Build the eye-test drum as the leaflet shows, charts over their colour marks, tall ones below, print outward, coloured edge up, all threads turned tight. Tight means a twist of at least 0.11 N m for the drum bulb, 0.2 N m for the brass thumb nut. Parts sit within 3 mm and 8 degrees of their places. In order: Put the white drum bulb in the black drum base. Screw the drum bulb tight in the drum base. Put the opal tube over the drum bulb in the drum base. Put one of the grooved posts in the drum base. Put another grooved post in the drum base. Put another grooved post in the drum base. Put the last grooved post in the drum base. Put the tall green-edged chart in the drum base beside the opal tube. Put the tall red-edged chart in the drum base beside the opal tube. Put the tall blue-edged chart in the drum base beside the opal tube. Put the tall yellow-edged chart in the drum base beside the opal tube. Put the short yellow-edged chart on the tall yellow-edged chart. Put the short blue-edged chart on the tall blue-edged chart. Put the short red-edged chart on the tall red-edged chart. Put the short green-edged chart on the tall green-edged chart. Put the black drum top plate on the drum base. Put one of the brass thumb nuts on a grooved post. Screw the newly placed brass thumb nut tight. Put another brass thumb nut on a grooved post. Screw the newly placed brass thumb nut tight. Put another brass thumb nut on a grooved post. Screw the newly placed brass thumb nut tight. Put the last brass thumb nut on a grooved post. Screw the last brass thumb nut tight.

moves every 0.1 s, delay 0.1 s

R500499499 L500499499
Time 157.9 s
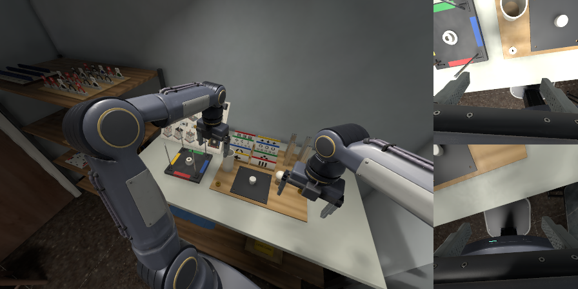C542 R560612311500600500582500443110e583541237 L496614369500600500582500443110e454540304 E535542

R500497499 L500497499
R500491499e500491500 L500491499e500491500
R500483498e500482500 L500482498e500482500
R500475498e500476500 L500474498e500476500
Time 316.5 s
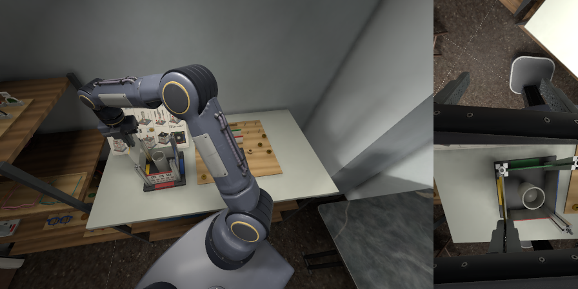C553 R416629349500600500598500519002e487549321 L363611259500600500574500568110e417537204 E458552

R501517499e498505507
R502529500e495508509
R502536500
R502541499
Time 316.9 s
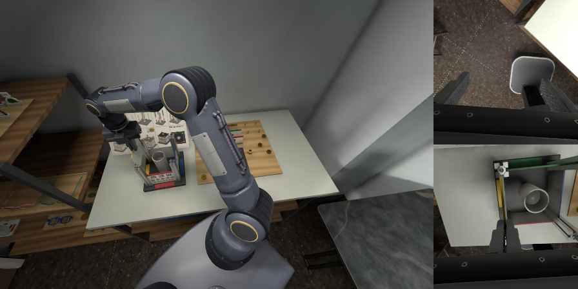C553 R416637349500600500598500519002e486551323 L363611259500600500574500568110e417537204 E458552

R501543500500500501500
R501543500
R501542500
R501535500
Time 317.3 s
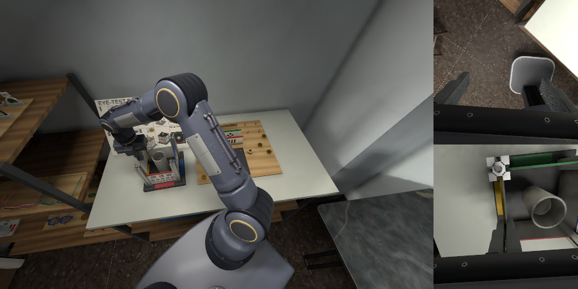C553 R416655349500600500598500519002e481556326 L363611259500600500574500568110e417537204 E458552

R501529499
R501521499
R501513499
R501505500
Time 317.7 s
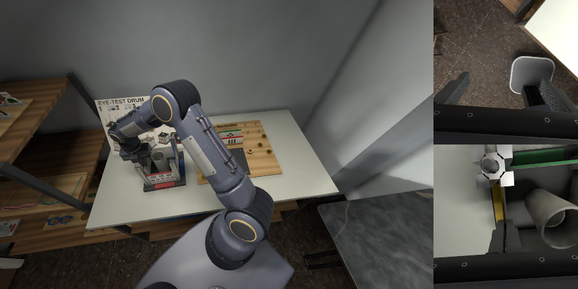C553 R416667349500600500598500519002e477561328 L363611259500600500574500568110e417537204 E458552

hold
hold
hold
R501500500500500500524
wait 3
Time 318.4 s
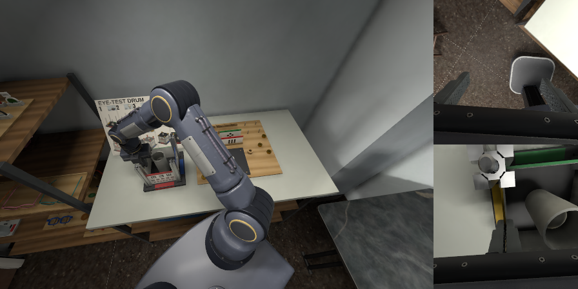C553 R416667349500600500598500519003e476562328 L363611259500600500574500568110e417537204 E458552

hold
hold
R502491499
R502477500
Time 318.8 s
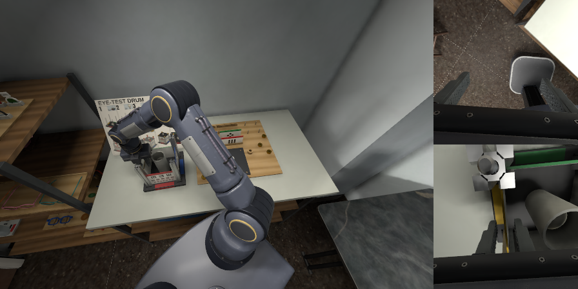C553 R416667349500600500598500519026e476562328 L363611259500600500574500568110e417537204 E458552

R504461501500498500500
R508448504500493500500
R517447509500487500500
R527453516500482500500
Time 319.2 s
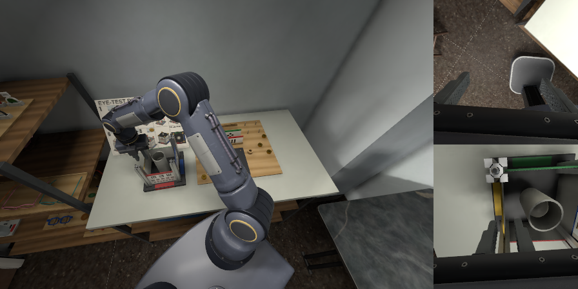C553 R418651350500600500597500525026e482556326 L363611259501600500574500568110e417537204 E458552

R539464523500476500500
R548476527500472500500
R554487531500469499500
R558496534500467499500
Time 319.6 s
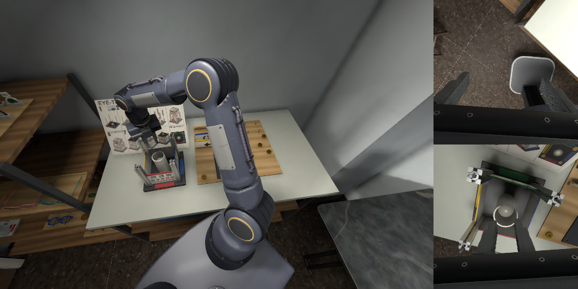C553 R434638360499600500582501557026e498548328 L363611259501600500574500568110e417537204 E458552

R558504533500467500500
R558509533500468500500
R557512533500468500500
R557515533500467499500
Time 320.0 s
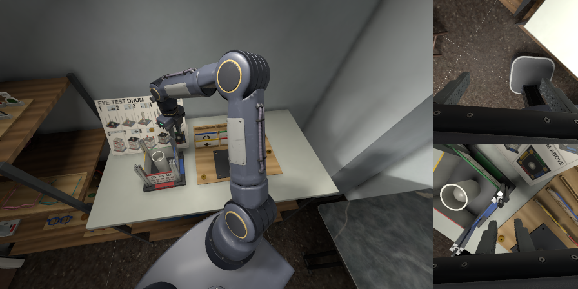C553 R457640373499600500549501587026e513547331 L363611259501600500574500568110e417537204 E458552

R555520532501467499500
R552526530501468500500
R546532527500472500500
R538539522500478500500e514520521
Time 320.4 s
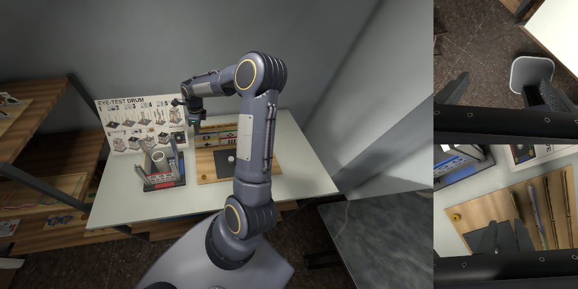C553 R479649387500600500505500600026e524550336 L363611259500600500574500568110e417537204 E458552

R527542515501484500500
R515537507501492500500
R506525502501497500500
hold
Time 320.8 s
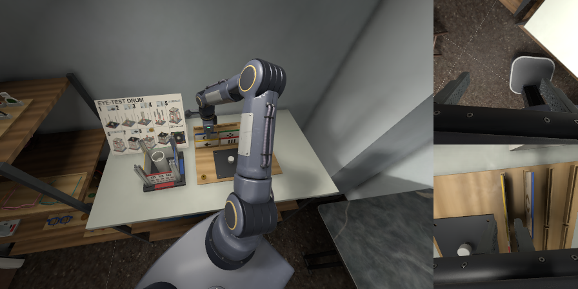C553 R489665392500600500486500599026e528557343 L363611259500600500574500568110e416537204 E458552

hold
R500498499500500500500
R500499499
hold
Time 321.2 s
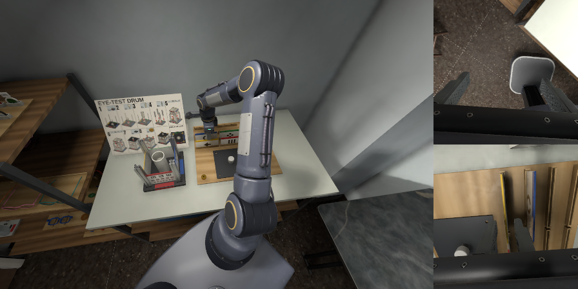C553 R489666392500600500485500599026e527559344 L363611259500600500574500568110e417537204 E458552

hold
hold
R500499499
R499499499
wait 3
